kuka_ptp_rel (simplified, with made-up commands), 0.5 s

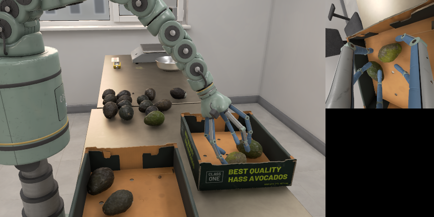R joints 14 26 4 15 -23 3 -110, 707 -257 78, 49 -24 -84, -23 90 -38, 78, tips 0 -41 191, 79 -26 192, 33 45 191, -23 31 191, -31 -10 192. Torso joints 257. Camera 349 -975 534, 14 91 -39, 99 -16 0

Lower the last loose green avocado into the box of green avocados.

PTP_REL {A1 1.06, A2 -7.08, A3 -1.67, A4 6.56, A5 -2.13, A6 -0.68, A7 6.80}
GRIP(109.8)
SET_thumb({thumb_x 0.0, thumb_y -9.8, thumb_z -0.1})
SET_index({index_x 4.3, index_y -0.9, index_z 0.1})
SET_middle({middle_x 2.1, middle_y 4.1, middle_z 0.2})
SET_ring({ring_x -6.1, ring_y 8.5, ring_z 1.0})
SET_little({little_x -12.1, little_y -3.9, little_z 0.1})
